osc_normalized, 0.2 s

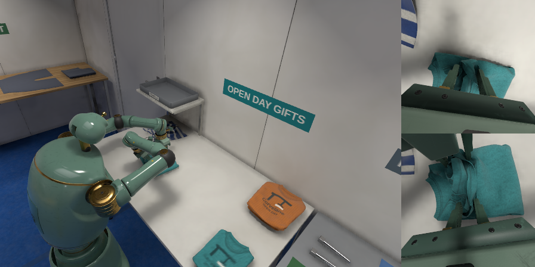R 495 71 47, 45 -4 -89, -1 -100 4, 27. L 606 74 50, 10 -4 -99, 0 -100 4, 42. Base. Camera -7 -930 997, 56 61 -56, 76 -65 5

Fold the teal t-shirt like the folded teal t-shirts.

[0.000, 0.011, -0.004, 0.004, -0.004, 0.004, 0.59, 0.000, 0.019, 0.000, 0.000, 0.000, 0.000, 0.35, 0.000, 0.000, 0.000]
